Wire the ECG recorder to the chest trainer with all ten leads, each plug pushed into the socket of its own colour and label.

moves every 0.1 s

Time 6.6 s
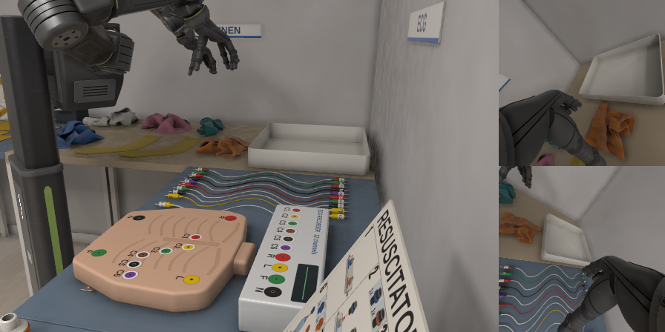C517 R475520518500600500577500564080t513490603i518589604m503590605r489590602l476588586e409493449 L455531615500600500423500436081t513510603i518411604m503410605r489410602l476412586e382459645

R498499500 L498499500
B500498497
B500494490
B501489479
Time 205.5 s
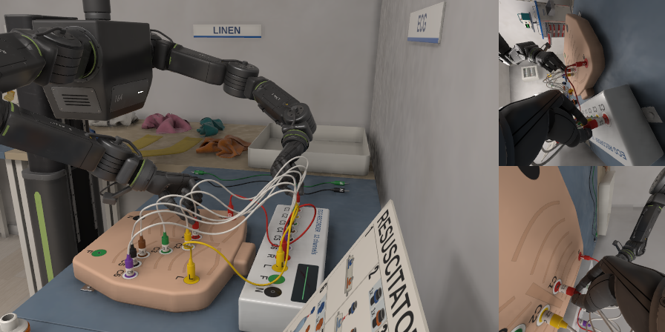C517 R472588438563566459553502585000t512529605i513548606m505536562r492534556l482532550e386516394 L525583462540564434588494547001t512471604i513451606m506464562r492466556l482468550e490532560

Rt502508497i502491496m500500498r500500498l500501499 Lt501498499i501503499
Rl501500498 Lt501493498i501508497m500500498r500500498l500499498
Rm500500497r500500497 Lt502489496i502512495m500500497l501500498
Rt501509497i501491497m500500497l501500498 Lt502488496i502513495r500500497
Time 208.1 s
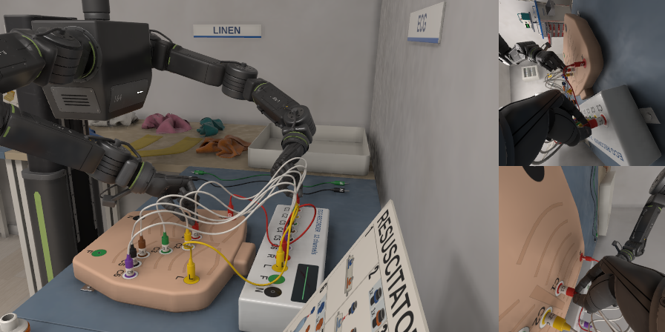C517 R472589438563566460553502585000t511530604i514545604m505537554r492536549l481535544e387517394 L525584462540563434588494547000t513469604i514453605m506463555r491465549l482465544e490533559

R497497505t502485501i498518501m500499505r500498506l500499503 L498496506t500516501i499484501m500500507r500501504
R497492510i499514500m500500503 L498490513t500511501i499487500l500501503
R504487519t500495500i499504500m500500502l500500501 L501483525502502498500t500504500i500496500m500500502r500500502
R514485529500500502500t500499500m500500503r500500501l501499503 L507479535504505497500m500500502
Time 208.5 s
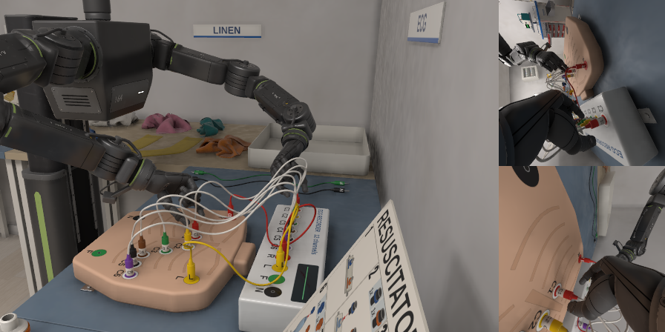C517 R471588441563566459553502585021t513516605i513563605m505537559r492534555l482534547e387517394 L525582465540564434588493547020t513483604i513437605m506463561r491466553l482467549e491531564

R524489545503499508500t500501500m500500503e553513499 L514480547510511493500i500502500r500500502
R529496558506497514500i500499500e575513503 L519483555515517489500
R530503568508496519500 L522487560520521486500
R528506573509496521500 L523491562522523485500r500500501
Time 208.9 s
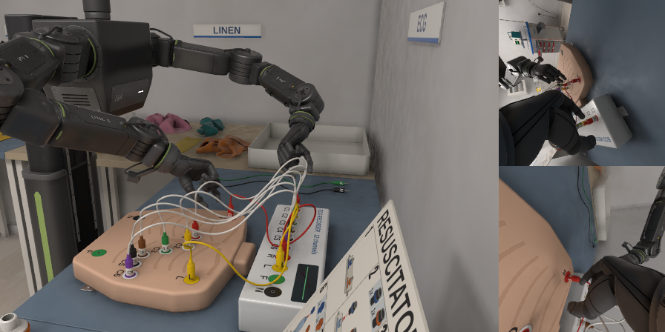C517 R480586457555575464551504586019t513517605i512562605m505536562r492534555l482533550e407521395 L530576481537568437593478531019t513483604i513439605m506464563r491466555l482467550e494522572

R525507577509496522500 L524493562523523485500
R522507579509496523500e591504538 L524495561523523485500
R518507580510495523500e584501546 L524498560523524484500
R515507581510495523500e576500551 L525500559524524484500e501477498
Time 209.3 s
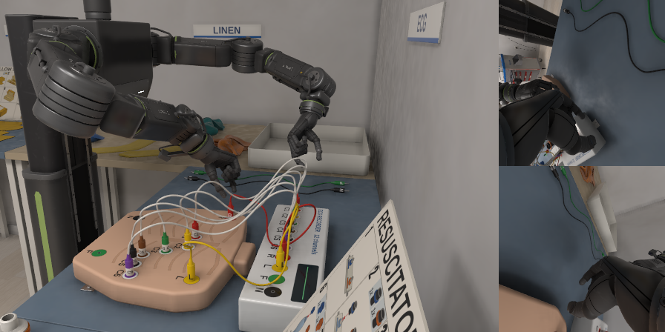C517 R487589482535590474545508589019t513517605i512562605m505536562r492534555l482533550e437524406 L538575501534577446591459499019t513483604i513439605m506464563r492466555l482467550e494514574

R512507581510496523500e567500555 L525501558524525484500e500476495
R509506580510496523500e558501558 L525502557525525483500e499474492
R504505579511496523500e549503559 L525502555525525483500e498478494
R501504578511496523500 L525503553525525483500e499484496
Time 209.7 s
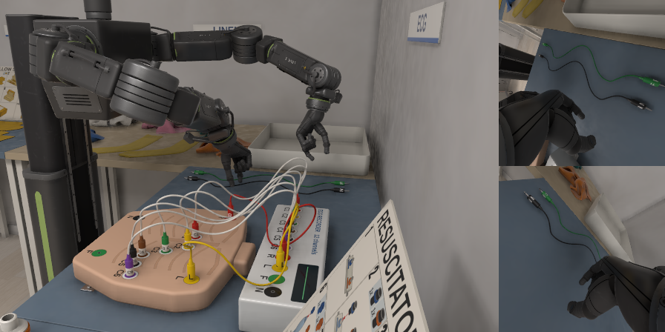C517 R490592508511598485539510592019t513517605i512562605m505536562r492534555l482533550e457524424 L546576520536583458577448463019t513483604i513439605m506464563r492466555l482467550e494506574

R497502577511496523500 L524505550525525483500e499489498
R493501575511496523500 L524506546525526482500
R489501571512496523500 L523507542526526482500
R485500567512497523500 L521509538526527482500
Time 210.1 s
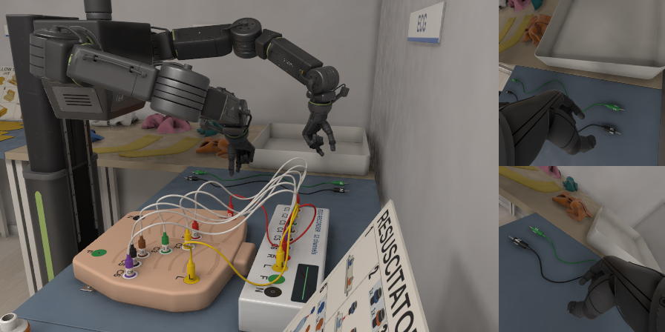C517 R487593532486599495532509594019t513517605i512562605m505536562r492534555l482533550e467527443 L554579536541586470552451430019t513483604i513439605m506464563r492466555l482467550e494502575

R480500562512497523500 L519510532526527481500
R476500558511497523500 L516512526526527481500e501505499
R472500552511496523500 L513515519526527481500e502513499
R467501546511496523500 L510518513526527482500e502521501
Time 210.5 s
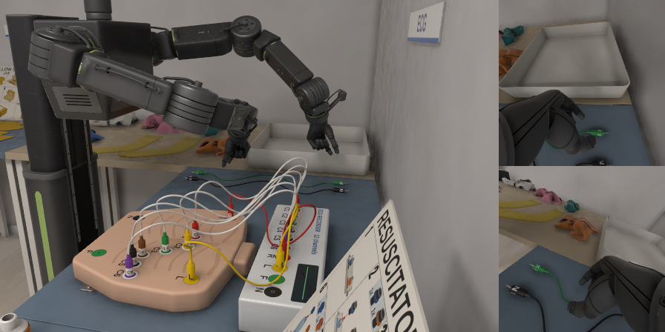C517 R479593552460592505526506596019t513517605i512562605m505537562r492534555l482533550e468536458 L560582546551584481519467408019t513483604i513439605m506464563r492466555l482467550e494502575

R464503538511496522500 L505523505525527482500e502522494
R462505530510497520500 L501526499524525483500e502528491
R466509519507498515500e483535515 L497529493519520486500e501531489
R472514511505499510500 L494530491513514490500
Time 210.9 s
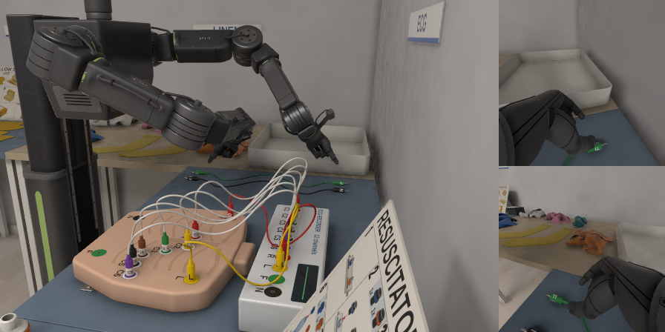C517 R467594563440579512522502598019t513517605i512562605m505537562r492534555l482533550e465547466 L562590547561578487489492401019t513483604i513439605m506464563r492466556l482467550e494509574

R481516505503499506500 L493527492507508494500
R489514502 L494521495
R495509500 L496513498
hold
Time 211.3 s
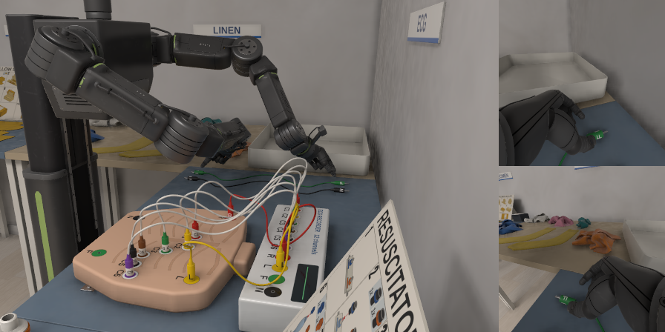C517 R462598565436575513521500598019t513517605i512562605m505537562r492534555l482533550e461553468 L561598545564576487482499402019t513483604i513439605m506464563r492466556l482467550e494516571

L498502499
hold
hold
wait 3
R498500498 L499498498
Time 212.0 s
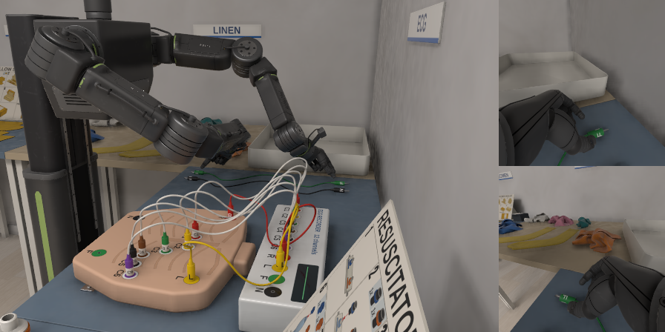C517 R462599565436575513521500598019t513517605i512562605m505536562r492534555l482533550e461553468 L560599545564576487482499402019t513483604i513439605m506464563r492466556l482467550e494516571

hold
hold
R499499499
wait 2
R494509501t500506500i500495500 L504509499501502499500t500496500i500504500e499515497
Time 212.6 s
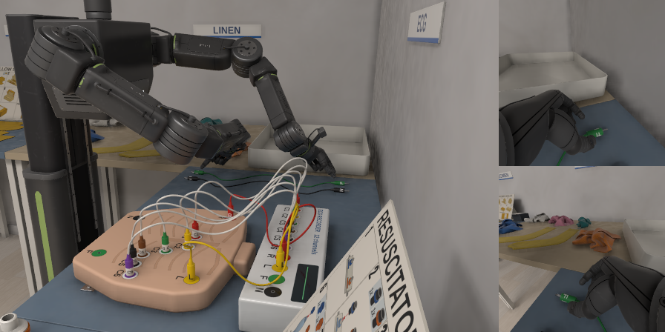C517 R462599564436575513521500598019t513517605i512562605m505536562r492534555l482533550e461554467 L561598545564576487482499402019t513483604i513439605m506464563r492466556l482467550e494516570

R490517502500499500500e492513505 L508518499e497526497
R490521502i500495500e489517506 L508521499501502499500i500504500e496530497
R494518501t500505500i501495500e488516506 L505518500t500497500i500505500e496526498
Rt500505500i501495500 L501512500t500497500
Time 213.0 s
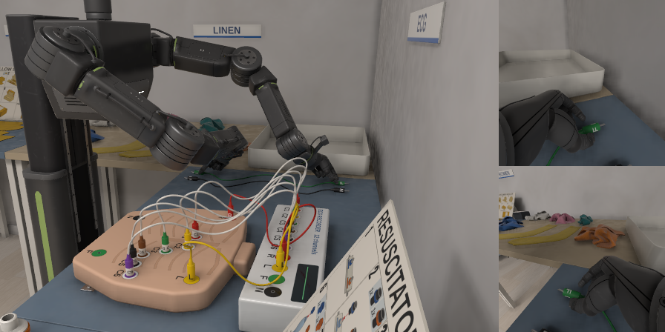C517 R460605565435575513520500598010t513523605i513557605m505537562r492534555l482533550e458558469 L563604544564575487480500402013t513479604i513443605m506464563r492466556l482467550e493524570

R498505500i501495500 Li500505500
Rt500505500i500495500 Lt500497500i500505500
Rt499505500i500495500 Lt499497500i500505500
Rt499505500i500495500 Lt499497500i500505500
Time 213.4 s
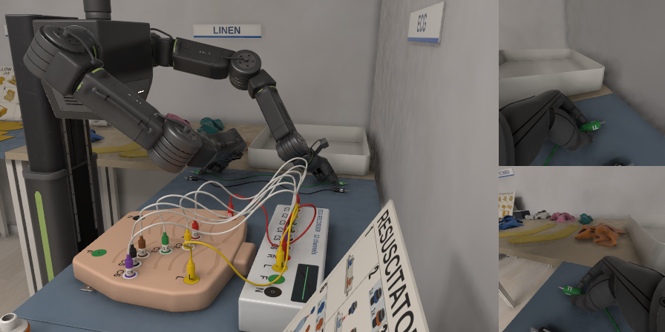C517 R460606565436575513520500598003t514528605i513551606m505537562r492534555l482533550e457559469 L563605545565575487480501402008t513476604i513448606m506464563r492466556l482467550e493526570

Rt499504499i500496499 Lt499497500i500506500
Rt500512496i502489496m500500499r500500499l500500499 Lt500496500i501506500
Rt501519492i503482492m500500497r500500497l500500498 Lt499496500i501507499
Rt501522491i504480491 L499501499t500497499i501506498
